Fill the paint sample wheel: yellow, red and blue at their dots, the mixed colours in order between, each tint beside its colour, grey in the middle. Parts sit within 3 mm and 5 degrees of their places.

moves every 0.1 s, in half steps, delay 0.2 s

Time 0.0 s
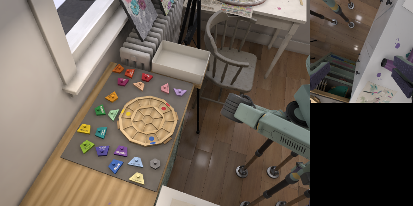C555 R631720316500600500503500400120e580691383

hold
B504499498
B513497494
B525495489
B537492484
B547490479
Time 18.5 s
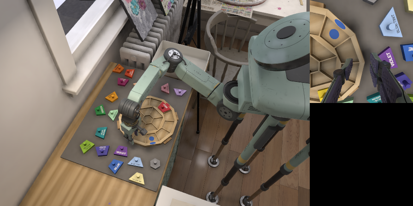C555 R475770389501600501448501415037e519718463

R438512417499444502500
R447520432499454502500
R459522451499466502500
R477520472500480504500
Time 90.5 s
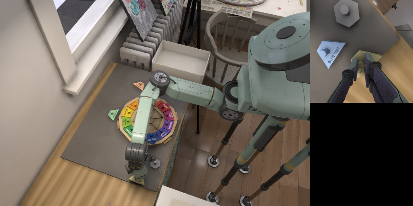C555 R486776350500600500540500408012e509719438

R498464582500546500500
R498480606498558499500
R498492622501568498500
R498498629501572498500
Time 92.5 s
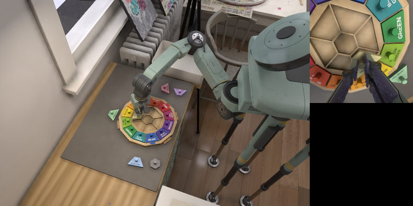C555 R485773432491600504408493461012e554710494

R504514498500498500500
R505512499
R505506499498500499500
R500508500496500491500
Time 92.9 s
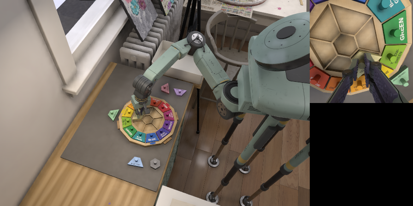C555 R486775431491600504409493460012e554711494

R495514501492500482500
R497514501495500485500
hold
hold
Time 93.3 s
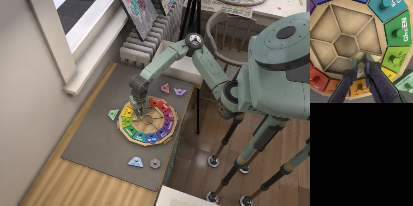C555 R485777432500600500408499461012e552713494

R500500500
R500500500500500500525
hold
R500498500
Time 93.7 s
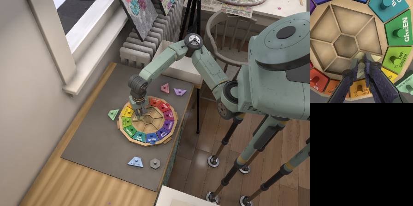C555 R485777432500600500408500460012e552713493

hold
R500496500
R500488500
R498478499
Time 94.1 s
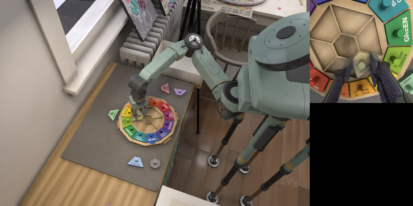C555 R485777432500600500408500460037e552713493

R492470502500498500500
R479470504501496498500
R452480507501492498500
R425492509500488500500
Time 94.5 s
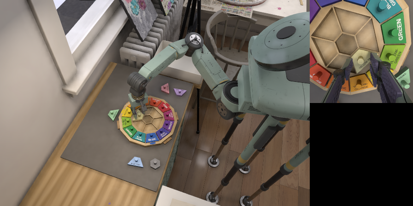C555 R483771432500600500409500459037e551711492

R401498514500486500500
R388502517499482502500
R391512515501482503500
R407522512501486503500
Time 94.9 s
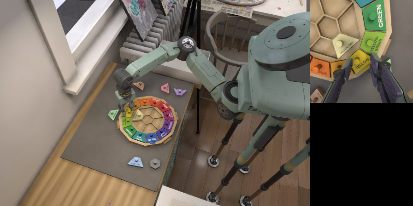C555 R467769434501600500413500451037e542713487

R432522509501490503500
R461520507501494503500
R482512503
hold
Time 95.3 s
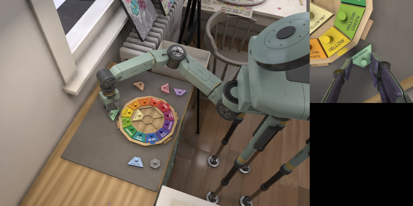C555 R448774437501600499418500443037e529718477

R500500500502500501500
hold
R500504500500500500462
R500520500
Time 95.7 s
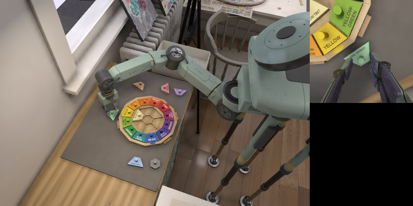C555 R448774437500600500418500442037e529719477

R500534500
R500528500
R499512502
hold
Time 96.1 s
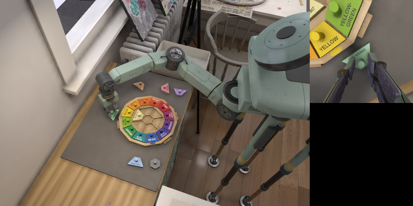C555 R448779437500600500418500442022e529720477

hold
hold
R500498500
R500488500
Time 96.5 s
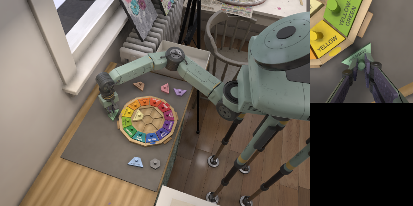C555 R448780437500600500418500442013e529721477

R501472498500502500500
R506454497500508500500
R513446494500518500500
R527452490500540500500
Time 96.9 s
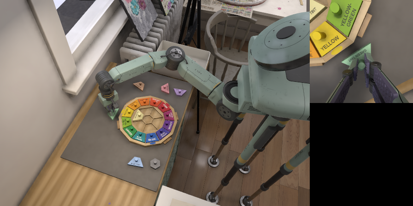C555 R448776437500600500417500444012e529720477

R540464484500562500500
R551480477500578500500
R556492475499586497500
R562498474499592497500
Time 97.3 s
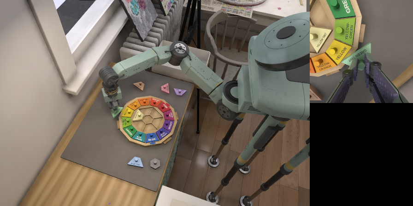C555 R456766434499600501401499484012e534711479

R562500474498594499500e527490521
R559498475498594499500e527492521
R562500474497596498500e523506523
R563500472494594499500e527506525
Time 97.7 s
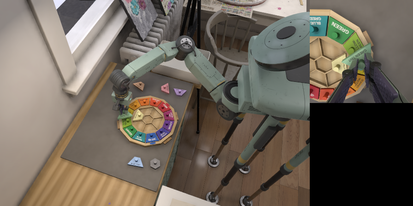C555 R469766428499600500414499550012e541707483

R559502475493590500500e529508526
R554502476493586500500e527510525
R545506478494574503500e526504520
R532518484494552503500e523500516
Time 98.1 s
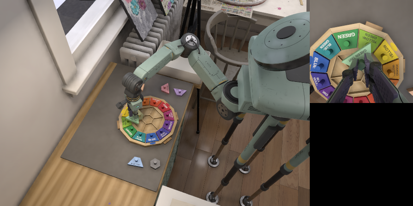C555 R482766422497600497464502593012e547709489

R521528492494532503500
R509528496496516502500
R503524499498506503500
R501512498
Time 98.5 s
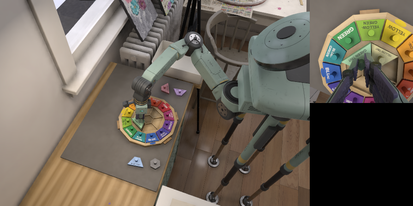C555 R487771420493600494491505599012e550709491

hold
hold
R499508502500498500500
R501514503500496500500
R502510504
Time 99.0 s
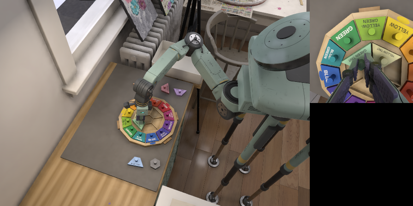C555 R487772420492600494491505599012e551710492

R504504505501500498500
R500510500507500492500
R496516495513500487500
R496512495511500490500
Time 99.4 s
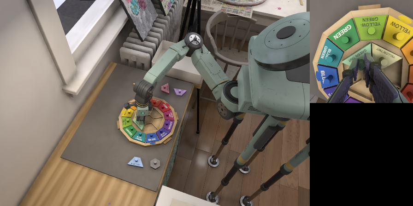C555 R488775420493600494490505599012e551711492

R498502499
R500500500500500500500
R500500500
R500500500500500500526
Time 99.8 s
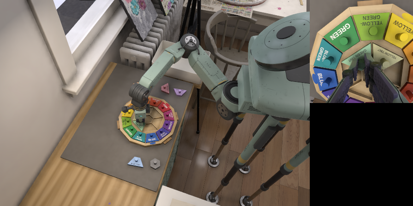C555 R487777420500600500490500599012e546710488

hold
R500498500
hold
R500496500
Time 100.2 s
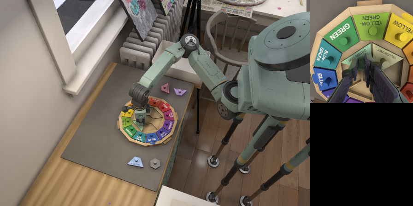C555 R487777420500600500490500599016e546710488

R500488500
R502478501
R500472507498496499500
R498470522500492500500
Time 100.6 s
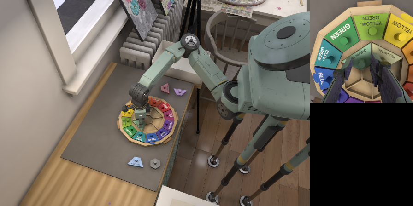C555 R487775420500600500490500599038e546709488

R497482552500482500500
R497490580500470500500
R495498606500460500500
R496500625501452498500
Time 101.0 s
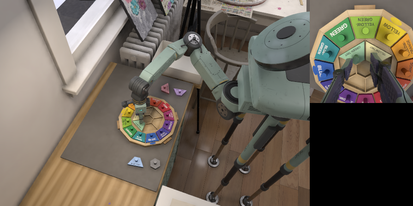C555 R487770428500600500480500598038e553709493

R495500630501450498500
R495500630500450500500
R493500633502450501500
R495504630502452501500
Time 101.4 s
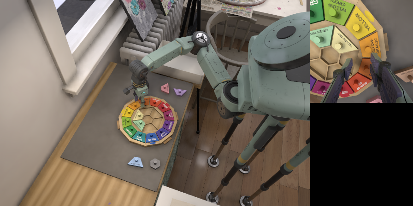C555 R486769454500600499447501585038e565716501

R496512616502456501500
R497520596503462499500
R497522568503472499500
R497520540502484501500
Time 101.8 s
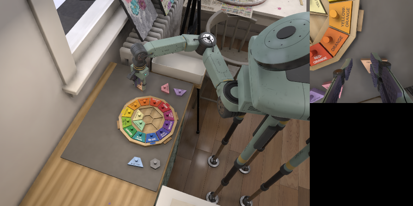C555 R486771481500600499422500562038e573721504

R498512520502492501500
hold
hold
hold
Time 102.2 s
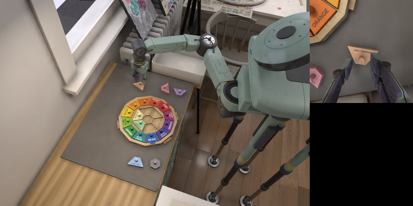C555 R485774489500600500415500553038e574723505

R498518499500500500462
R498536499
R499530497
R501512498
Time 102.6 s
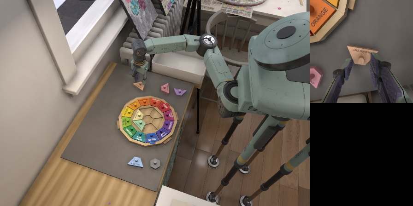C555 R485777489500600500415500553036e573725505

hold
hold
hold
R500498500
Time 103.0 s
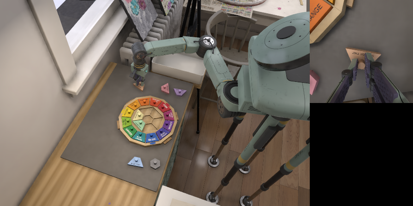C555 R485780488500600500415500553014e574726505

R500486500
R500472500
R501456494500508500500
R502446485500520500500
